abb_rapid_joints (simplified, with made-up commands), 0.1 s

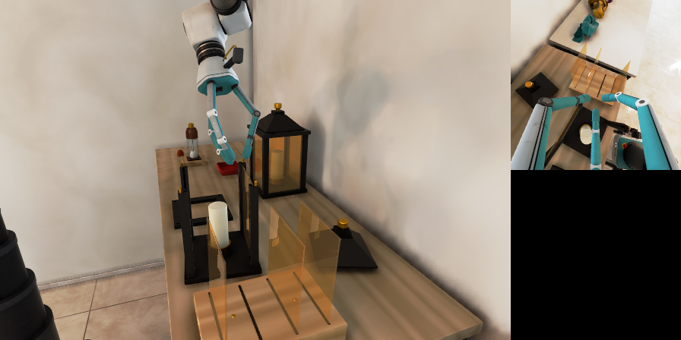R joints 122 27 -129 96 -82 95 71, 506 -238 1068, -1 -55 -84, -97 21 -13, 26, tips 0 -19 199, 16 10 199, -17 10 199. Torso joints 403. Camera 295 -761 1250, 41 84 -35, 90 -44 -1
MoveAbsJ [122.3,27.2,-128.8,95.7,-81.5,94.6,70.6], v10, fine, tool0;
g_MoveTo 25.5;
Set_thumb [0.0,-19.2,199.4];
Set_index [16.4,9.6,199.1];
Set_middle [-16.8,9.7,199.4];
Set_torso [402.5];

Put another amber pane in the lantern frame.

MoveAbsJ [126.4,31.4,-133.2,105.1,-84.7,97.1,72.6], v400, fine, tool0;
g_MoveTo 25.8;
Set_thumb [0.0,-19.3,199.3];
Set_index [16.4,9.7,199.1];
Set_middle [-16.5,9.5,199.3];
